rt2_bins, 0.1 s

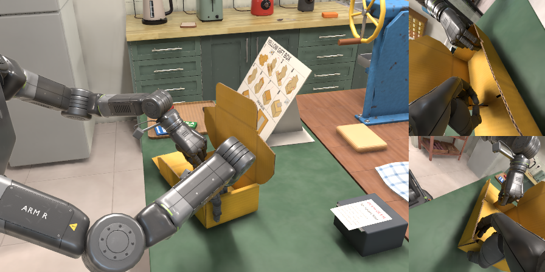R 520 -76 46, 1 -9 -100, -16 98 -9, 36, tips 15 20 125, 24 71 125, 6 72 125, -10 39 62, -21 39 57. L 530 141 38, 27 13 -95, -48 88 -1, 0, tips 14 -38 107, 20 -52 107, 7 -45 62, -10 -44 56, -22 -42 50. Base. Camera 331 -808 688, 20 85 -49, 97 -25 -3

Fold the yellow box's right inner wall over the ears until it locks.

0 128 128 127 125 127 129 206 128 128 128 128 128 128 128 128 128 128 127 129 128 128 129 128 128 128 128 128 128 254 128 128 128 128 128 128 128 128 128 128 128 128 128 128 128 128 128 128
